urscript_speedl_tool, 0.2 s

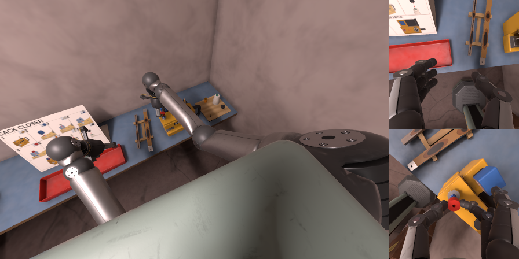R -196 621 500, 0 100 2, 13 -2 99, 20, tips 0 -20 144, 23 78 145, 0 18 146, -23 77 145. L -433 589 250, -13 92 38, 94 -1 33, 68, tips 0 44 145, 23 -42 147, 0 -42 147, -23 -42 147. Base. Camera 842, 0 85 52, 100 0 0

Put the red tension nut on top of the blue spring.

speedl(in_tool([0.000, 0.000, 0.000, 0.01, 0.01, 1.57]), a=5) # right
rq_move(245) # right
set_thumb([0.000, 0.000, 0.000]) # right
set_index([0.000, 0.000, 0.000]) # right
set_middle([0.000, 0.000, 0.000]) # right
set_ring([0.000, 0.000, 0.000]) # right
speedl(in_tool([0.000, 0.000, 0.000, 0.00, 0.00, 0.00]), a=5) # left
rq_move(116) # left
set_thumb([0.000, 0.000, 0.000]) # left
set_index([0.000, 0.000, 0.000]) # left
set_middle([0.000, 0.000, 0.000]) # left
set_ring([0.000, 0.000, 0.000]) # left
set_base([0.000, 0.000, 0.00])
